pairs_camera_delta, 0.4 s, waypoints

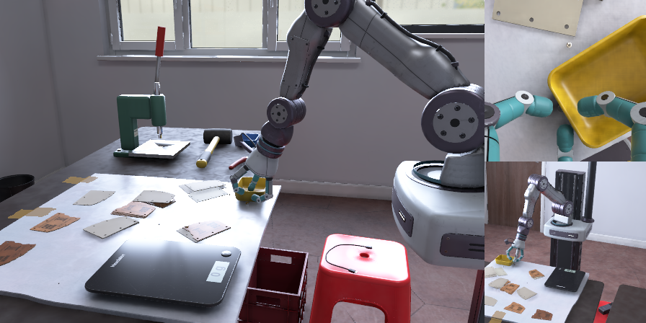R 14 78 973, -34 80 50, 91 15 38, 24, tips 0 -19 111, 16 9 112, -16 9 111. Camera 389, 0 -95 -30

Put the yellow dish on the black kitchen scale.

position x=-1 y=+8 z=+3 rotation rx=+0.0 ry=-0.1 rz=+0.1 grip=+1 thumb thumb_x=+0 thumb_y=+0 thumb_z=+0 index index_x=+0 index_y=+0 index_z=+0 middle middle_x=+0 middle_y=+0 middle_z=+0
